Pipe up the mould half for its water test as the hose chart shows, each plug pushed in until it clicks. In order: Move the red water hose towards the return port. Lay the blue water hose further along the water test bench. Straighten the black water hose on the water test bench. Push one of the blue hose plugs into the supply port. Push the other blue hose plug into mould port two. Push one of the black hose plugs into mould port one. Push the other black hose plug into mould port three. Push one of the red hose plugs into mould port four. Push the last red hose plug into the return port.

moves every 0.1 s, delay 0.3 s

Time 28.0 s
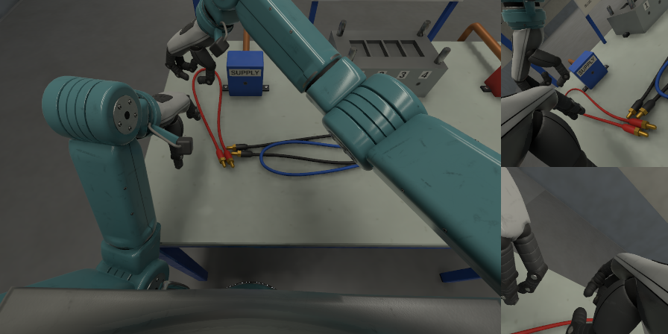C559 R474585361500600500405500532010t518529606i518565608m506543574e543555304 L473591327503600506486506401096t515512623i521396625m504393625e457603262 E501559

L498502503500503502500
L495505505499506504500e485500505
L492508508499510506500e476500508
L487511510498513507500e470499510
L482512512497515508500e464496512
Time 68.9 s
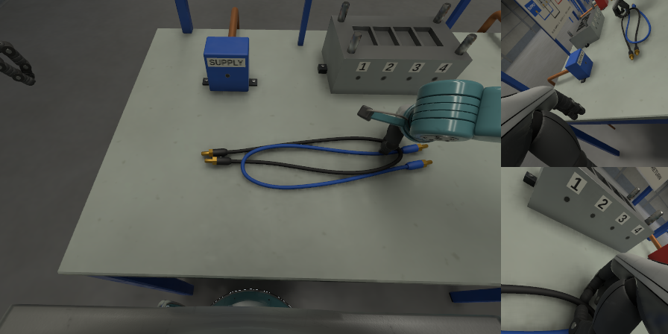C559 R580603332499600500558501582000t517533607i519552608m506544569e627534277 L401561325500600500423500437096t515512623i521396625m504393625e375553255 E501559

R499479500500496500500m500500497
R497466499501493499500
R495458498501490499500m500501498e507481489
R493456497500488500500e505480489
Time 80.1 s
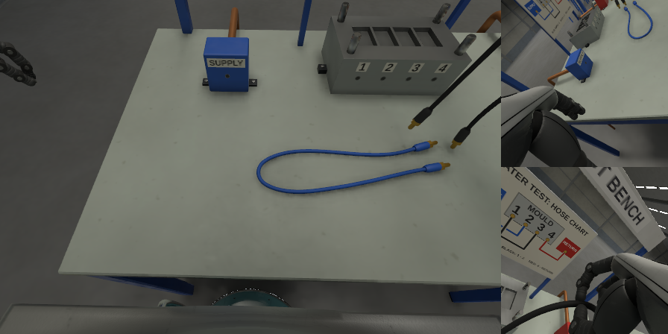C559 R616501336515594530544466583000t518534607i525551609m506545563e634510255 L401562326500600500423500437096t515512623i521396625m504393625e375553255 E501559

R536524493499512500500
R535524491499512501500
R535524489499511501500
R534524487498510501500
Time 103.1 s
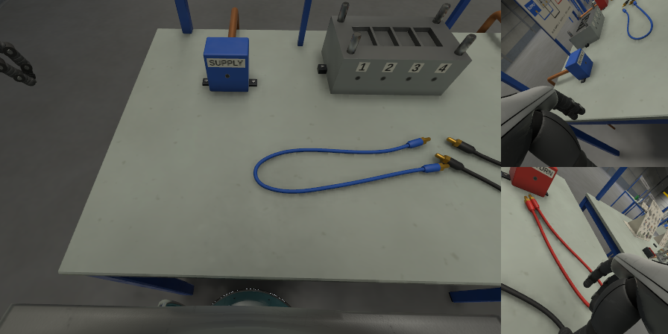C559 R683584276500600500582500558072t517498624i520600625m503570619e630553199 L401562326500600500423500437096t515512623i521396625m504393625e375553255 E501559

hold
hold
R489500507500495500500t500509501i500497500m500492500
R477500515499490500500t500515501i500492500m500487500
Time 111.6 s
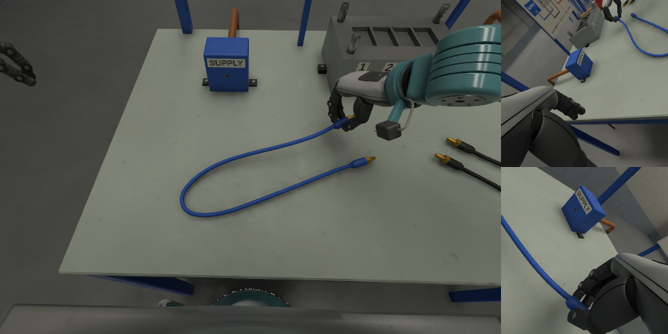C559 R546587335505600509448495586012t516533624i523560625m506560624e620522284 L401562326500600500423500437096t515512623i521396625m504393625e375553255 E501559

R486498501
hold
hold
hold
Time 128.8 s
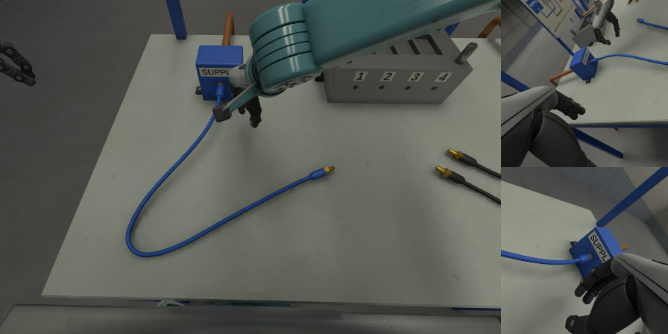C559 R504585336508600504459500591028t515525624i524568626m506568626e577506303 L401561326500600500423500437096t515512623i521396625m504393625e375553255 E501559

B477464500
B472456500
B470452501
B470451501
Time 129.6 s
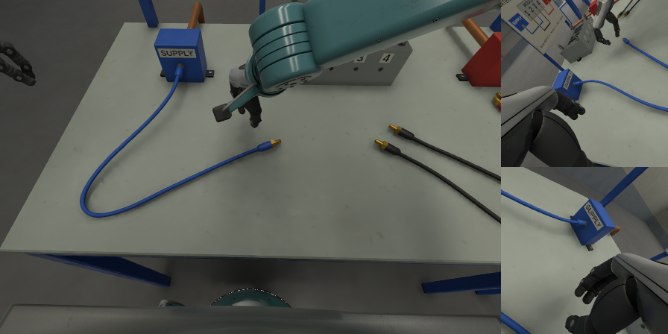C559 R504585336508600504459500591028t515525624i524568626m506568626e576506303 L401561326500600500423500437096t515512623i521396625m504393625e374553255 E501559

hold
hold
hold
hold
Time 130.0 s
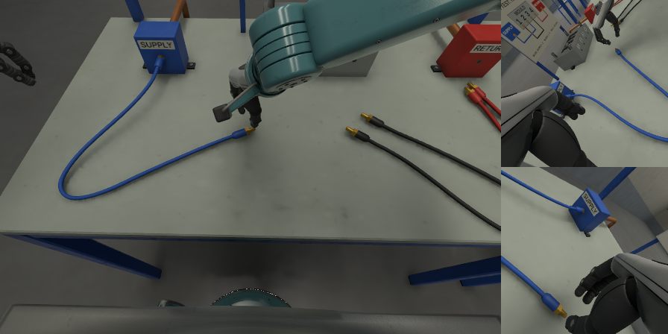C559 R504585337508600504459500591028t515525624i524568626m506568626e576506303 L401561326500600500423500437096t515512623i521396625m504393625e374553255 E501559

hold
hold
hold
hold
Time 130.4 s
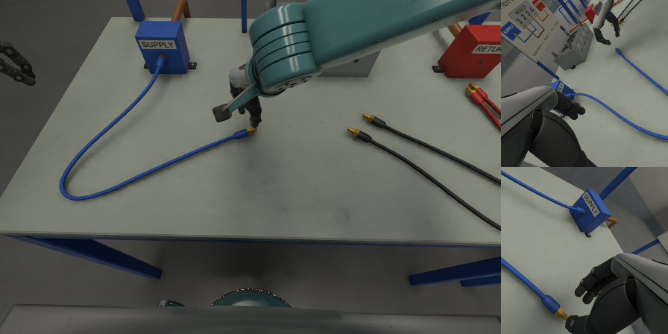C559 R504585336508600504459500591028t515525624i524568626m506568626e577506303 L401561326500600500423500437096t515512623i521396625m504393625e375553255 E501559

hold
hold
hold
R496508500
R492516501e495518507
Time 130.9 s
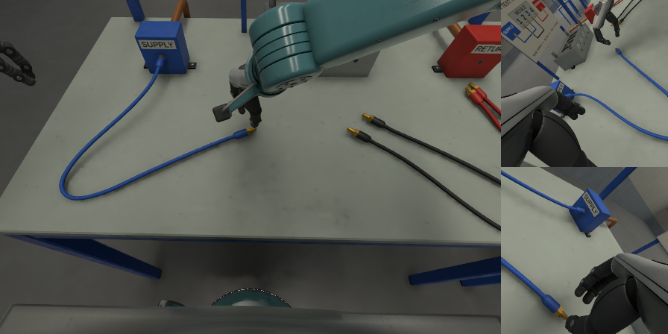C559 R504585336508600504459500591028t515525624i524568626m506568626e577506303 L401561326500600500423500437096t515512623i521396625m504393625e375553255 E501559

R490524502e492529510
R490528502e490528509
R494526500e491520506
R498519500e496512503
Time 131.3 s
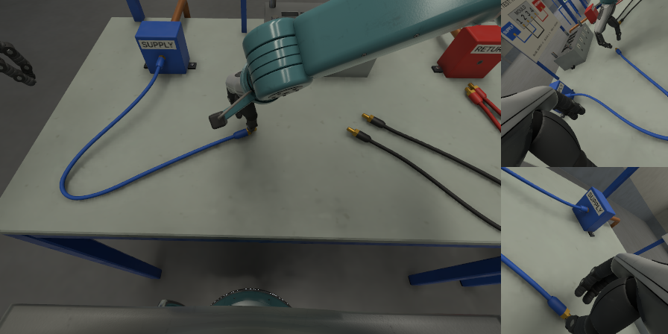C559 R501591337509600503459500591028t515525624i524568626m506568626e575513305 L401562326500600500423500437096t515512623i521396625m504393625e375553255 E501559

R500510500
hold
hold
Rt500503500i500498500m500497500
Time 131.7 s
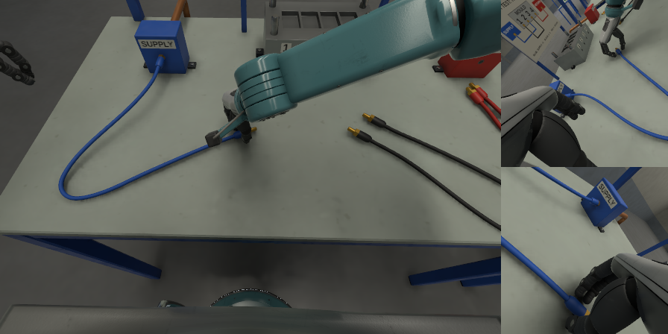C559 R500599337508600504459500591027t515525624i524567625m506568626e572519307 L401561325500600500423500437096t515512623i521396625m504393625e375553255 E501559

Rt500505500i500496500m500495500
Ri500495500m500495500
Rt500504500i500495500m500494500
Rt500504500i500494500m500495500
Ri500494500m500494500
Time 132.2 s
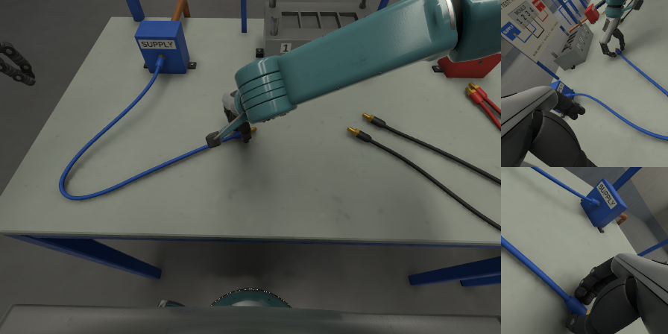C559 R500599337508600504459499591022t515529624i524566626m506565626e572519307 L401561325500600500423500437096t515512623i521396625m504393625e375553255 E501559

Rt500499500i500493499m500499499
Ri500493499
Rt500502499i500498499m500498499
Rt501514496i499495498m500493498
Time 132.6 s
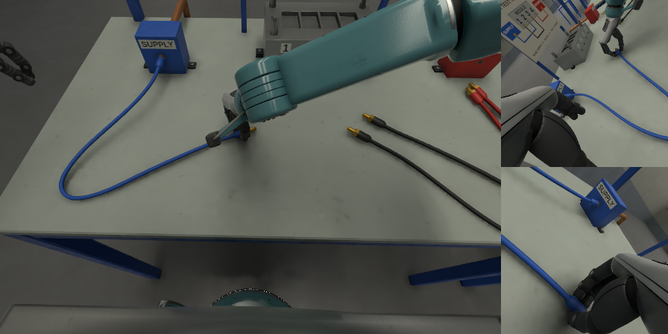C559 R500599337508600504459499591014t515531625i524561626m506560626e572519307 L401561325500600500423500437096t515512623i521396625m504393625e375553255 E501559

Rt502524492i498491496m500488495
Rt503529489i497486495m499486494
Rm499486493
hold
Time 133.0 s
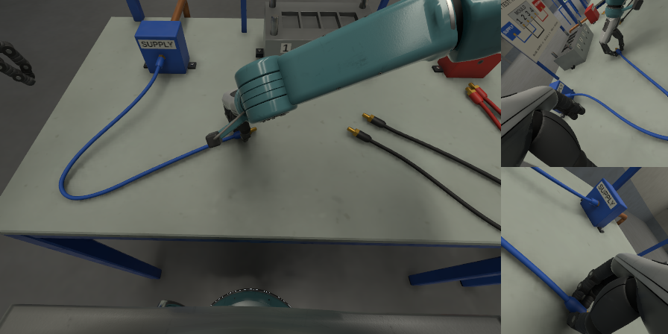C559 R500599337508600504459500591012t515532624i524559625m506559625e572519307 L401561325500600500423500437096t515512623i521396625m504393625e375553255 E501559

R501502499
hold
hold
hold
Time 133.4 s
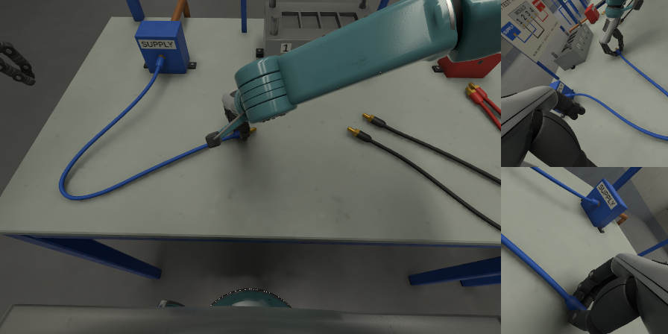C559 R500599337508600504459500591011t515533624i523559625m507558625e572519307 L401561325500600500423500437096t515512623i521396625m504393625e375553255 E501559

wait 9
R501490499500498500500t503527489m498485492
R501479499500496500500
R500475500500490500500
R500481500499485500500
R500486500499482500500e514490495
R500489500500482500500e512490495
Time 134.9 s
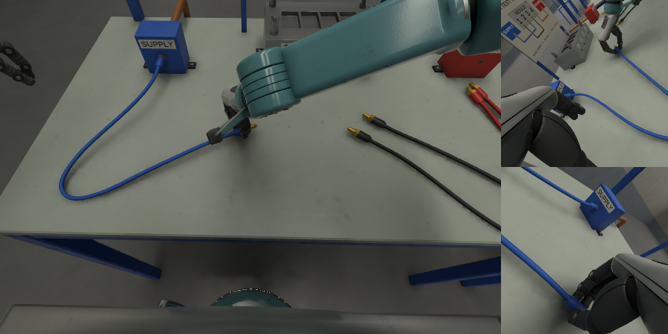C559 R500593337508600505455499589011t515533624i523559626m507558625e575515306 L401561325500600500423500437096t515512623i521396625m504393625e375553255 E501559

R501491499500482500500e512491495
R501492499500482500500
R500493500500485500500
R500495500499490500500
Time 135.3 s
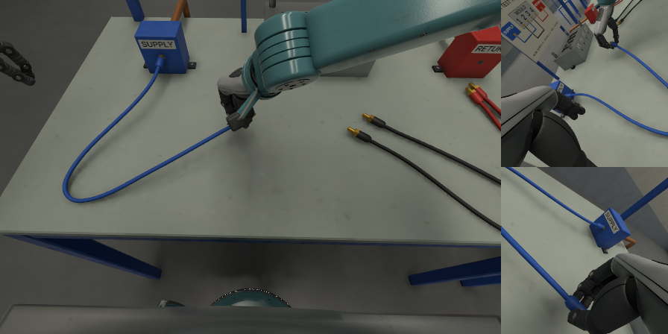C559 R500587337507600506433500575011t516533624i523559626m507558625e581511304 L401561325500600500423500437096t515512623i521396625m504393625e375553255 E501559

R500497500499495500500
hold
hold
hold
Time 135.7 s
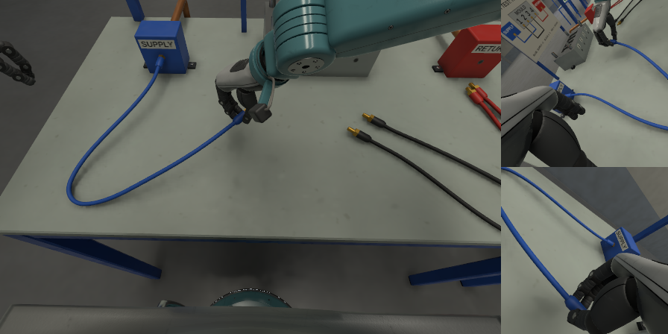C559 R500585337506600507420500560011t516533624i523559626m507557625e583510303 L401561325500600500423500437096t515512623i521396625m504393625e375553255 E501559

B502497500
R500500500 B508487500
B516475500
B522464500
B527456500
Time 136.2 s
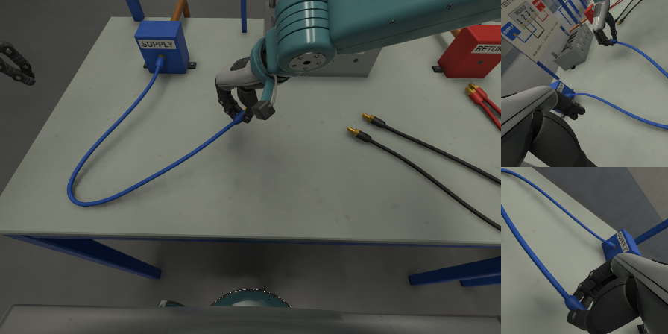C559 R500584337506600507420501560011t516533624i523559626m507557625e585510304 L402561326500600500423500437096t515512623i521396625m504393625e377553256 E501559

B529452500
B530452500
B528454500
B524460500
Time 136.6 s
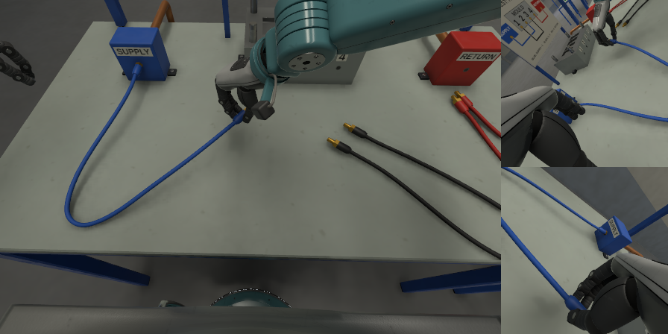C559 R500584337506600507420501560011t516533624i523559626m507557625e586510305 L402561325500600500423500437096t515512623i521396625m504393625e378553256 E501559

Rt501527489i498487495 B519469500
B512481500
B504493500
hold
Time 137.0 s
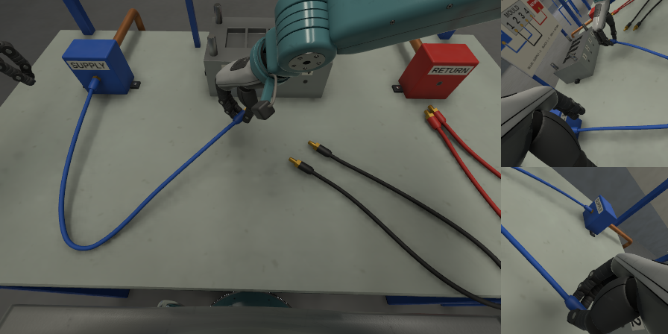C559 R500585336505600506420500560011t516533624i523559626m507557625e584510303 L401561325500600500423500437096t515512623i521396625m504393625e376553255 E501559

hold
hold
hold
hold
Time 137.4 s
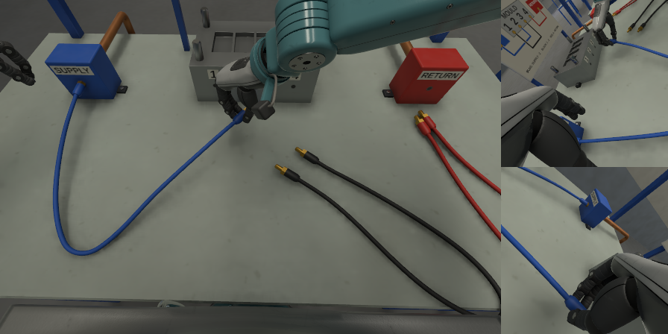C559 R500584337505600506420500560011t516533624i524559626m507557625e583510303 L402561325500600500423500437096t515512623i521396625m504393625e375553255 E501559

hold
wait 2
R500500500500499500500
R500500501500496500500
R500500503499492500500
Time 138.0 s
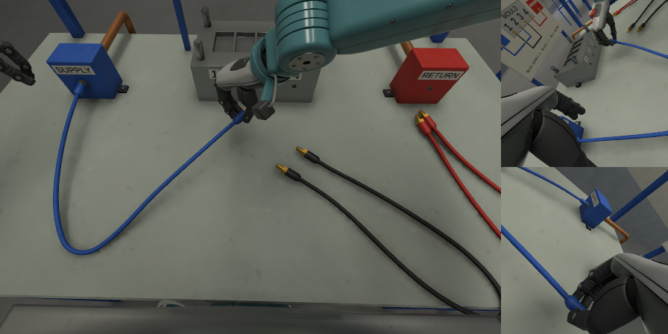C559 R500585337505600506420500560011t516533624i524559626m507557625e583510303 L401561325500600500423500437096t515512623i521396625m504393625e375553254 E501559

R500500505499487501500
R499500506499484501500
R499501506499483501500
R499500506500483500500
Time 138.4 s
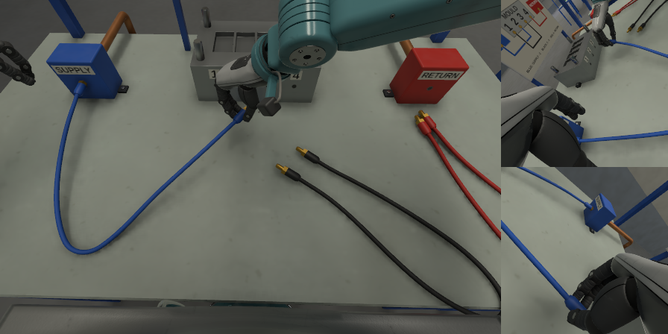C559 R500585338504600506414501550011t516533624i524559626m507557625e584511303 L401561325500600500423500437096t515512623i521396625m504393625e375553255 E501559

R500500506500483500500
R500501507499483500500t500527489i498488496
R500502508499483501500
R499502508499483501500
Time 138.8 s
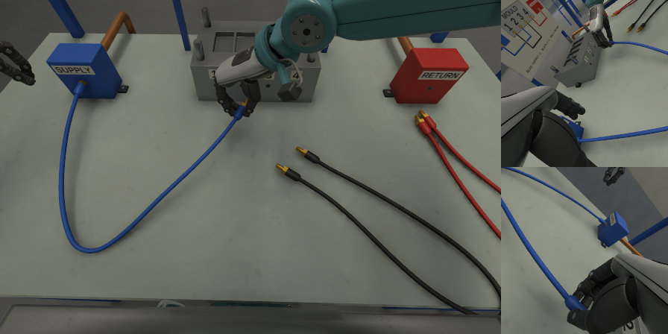C559 R499585340502600506404500527011t516532624i524559626m507557625e585518304 L401561325500600500423500437096t515512623i521396625m504393625e375553255 E501559

R500504510500487500500
R500506511500492500500e491509503
R500504507500496500500e495504501
hold
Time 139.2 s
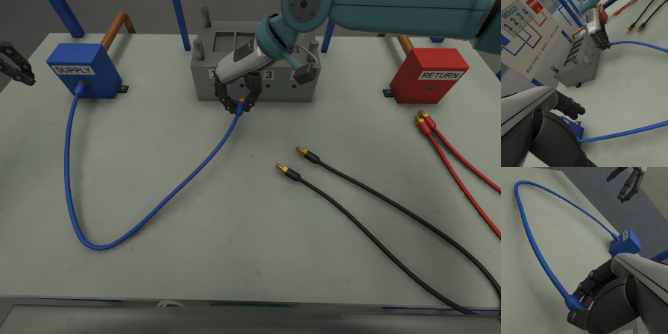C559 R499586344500600505400500505011t516533624i524559626m507557625e583528306 L401561325500600500423500437096t515512623i521396625m504393625e375553255 E501559

hold
R500500500
hold
hold
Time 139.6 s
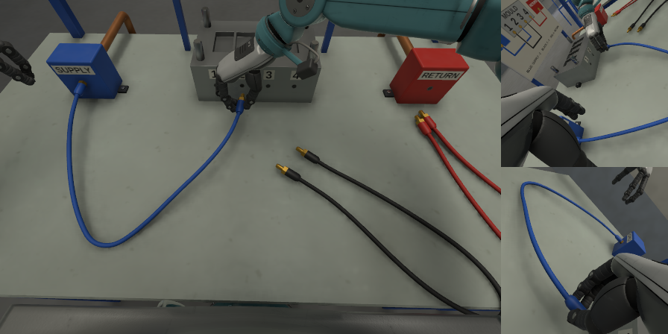C559 R499587346500600505400500502011t516533624i524559626m507557625e582529307 L401561325500600500423500437096t515512623i521396625m504393625e375553255 E501559

R500501505500498500500
R500503511499496500500
R500504516498494500500
R500504517497493500500
R501502514
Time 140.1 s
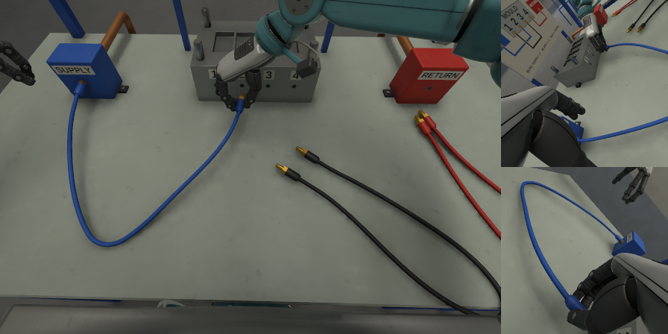C559 R499587348500600505400500499011t516533624i524559626m507557625e580530307 L401561325500600500423500437096t515512623i521396625m504393625e375553255 E501559

R501501511500498500500
R500500508
R499500506
R500500505
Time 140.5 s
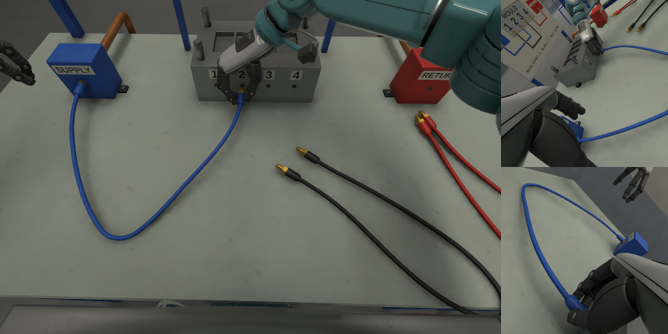C559 R499589354499600502400499492011t516533624i524559626m507557625e573534308 L401561325500600500423500437096t515512623i521396625m504393625e375553255 E501559

R501500504
R501500504t498527489
hold
R501500502
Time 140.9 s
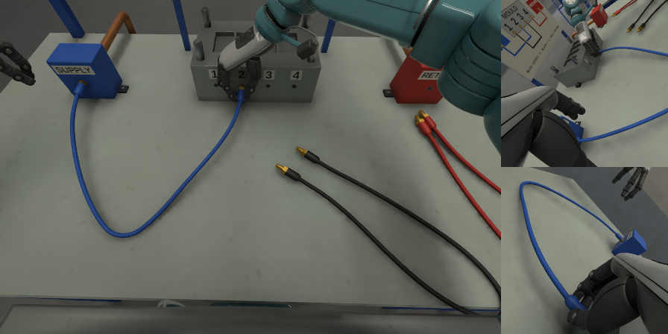C559 R499589356499600502400499492011t517533624i524560626m507557625e571535308 L401561325500600500423500437096t515512623i521396625m504393625e375553255 E501559

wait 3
R501500505t500536482i497482492m498481489
R501500508t500539480i497480491m498480488
R501500509
R501500506t500530486i497485494m500485492
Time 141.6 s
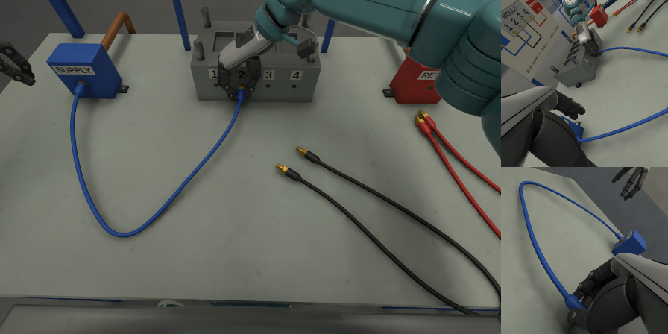C559 R499589357499600502400499492011t517533624i524560626m507557625e570535309 L401561325500600500423500437096t515512623i521396625m504393625e375553255 E501559

Rt499511497i497495499m500495498
R501501502t499500500i498501500m500501500
R501501500t498499500i499501500m499501500
R501501497t498499500i499502500m500501500
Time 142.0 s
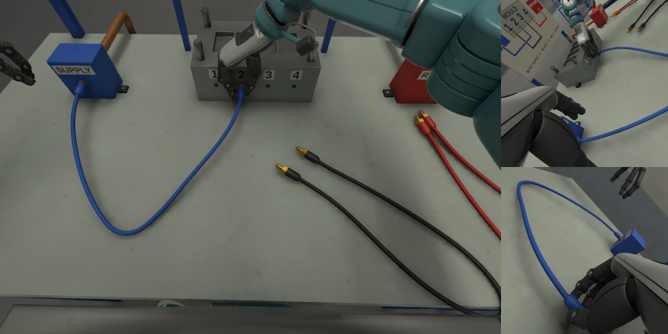C559 R499588358499600502400499492011t518533624i526559626m506557625e568535309 L401561325500600500423500437096t515512623i521396625m504393625e375553255 E501559

R500502492501502499500t499498500i499502500m500502500
R500502487501503500500t500497499i499504499m500503499e516493499
R499502483501505500500m500503499
R499503481502505500500t498504500i500494499m501498500
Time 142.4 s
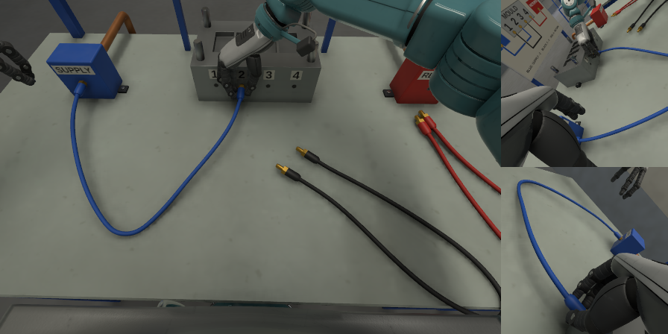C559 R499589357500600502400500493015t517530625i524562626m505559625e571535308 L401561325500600500423500437096t515512623i521396625m504393625e375553254 E501559

R499503483502504500500t498504501i500495500
R499501487501503501500i500495500m501497501
R499501494500502501500t499505500i500495500m500496500
Rt500506500i500495500m500496500
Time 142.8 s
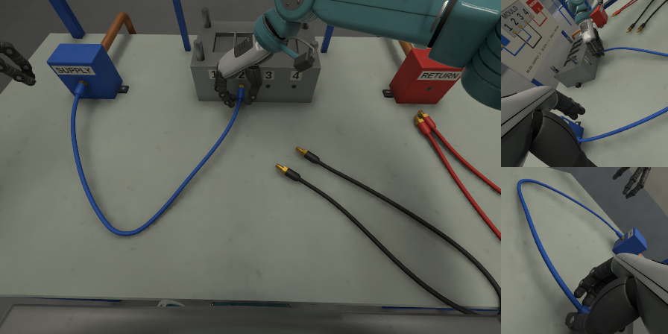C559 R499590350500600505400500499016t516530624i524562625m506561625e579532307 L401561326500600500423500437096t515512623i521396625m504393625e375553255 E501559

R500500502t500506500i500494500m500495500
R501500503t500505500i499493500m500496501
R501500503t500507499i499492499m500495500
R501499504t500505499i499496498m500494499
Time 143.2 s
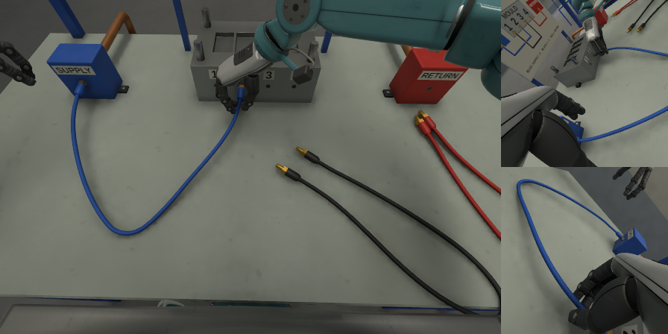C559 R498590348500600506400499502006t515536625i524558626m506556625e580531307 L401561326500600500423500437096t515512623i521396625m504393625e375553255 E501559

R501498504t500504499m500493499
R501498505t500506498i499494498m500497498
R501498506t501522492i497486495m499490494
R502498507t503537483i494479492m497483490
